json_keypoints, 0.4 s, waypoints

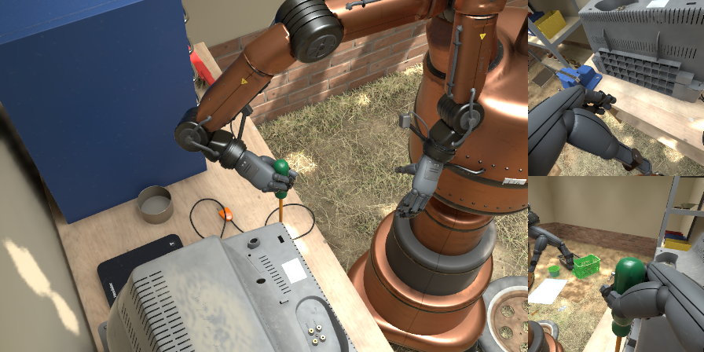R 372 -391 367, -44 58 -68, 70 70 14, 0, tips 29 45 97, 18 42 100, 6 41 103, -8 37 46. L 290 -171 309, -7 -45 -89, -94 -27 21, 81, tips 13 10 103, 18 -89 104, 3 -89 105, -11 -90 102. Camera 1044 -200 1384, -53 -20 -82, -33 94 -1
{"right": {"points": [425.0, -461.1, 448.9, 364.8, -398.3, 365.7, 378.8, -384.3, 368.5], "thumb": [28.6, 44.9, 97.2], "index": [17.8, 41.6, 100.4], "middle": [5.6, 41.3, 103.4], "ring": [-8.5, 36.6, 45.8]}, "left": {"points": [298.1, -116.8, 416.1, 242.4, -184.4, 319.9, 337.0, -157.5, 298.8], "thumb": [12.6, 10.3, 103.3], "index": [17.8, -89.0, 104.3], "middle": [3.4, -89.5, 105.3], "ring": [-10.6, -90.1, 102.1]}}

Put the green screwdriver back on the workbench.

{"right": {"points": [388.7, -477.4, 455.5, 349.6, -400.6, 371.4, 367.2, -391.4, 374.0], "thumb": [20.9, 68.0, 81.4], "index": [16.9, 34.3, 97.1], "middle": [3.1, 26.1, 92.8], "ring": [-8.6, 36.2, 46.9]}, "left": {"points": [297.9, -116.6, 416.1, 242.2, -184.2, 319.8, 336.8, -157.4, 298.8]}}
